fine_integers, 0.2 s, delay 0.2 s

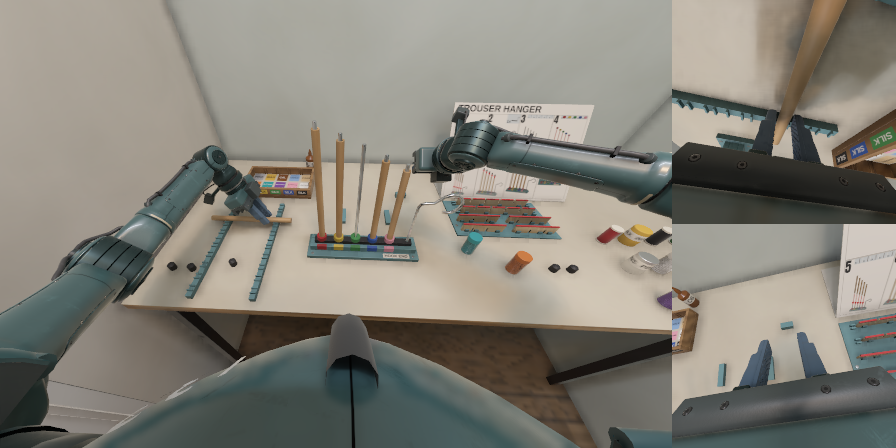R 627 -199 967, 74 3 -67, 4 -100 0, 35. L 586 240 813, 0 -45 -89, 100 1 0, 21. Base. Head 3 46. Camera 110 4 1283, 70 3 -72, 5 -100 0
62670,-19931,96676,-28597,-630,-12661,3472,58647,23964,81277,19536,19699,-4669,2090,0,0,0,491,7978

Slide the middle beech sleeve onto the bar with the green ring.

62671,-19927,96685,-28596,-630,-12664,3472,58670,23921,79207,19536,19696,-4646,2090,11,-14,-2,518,7962
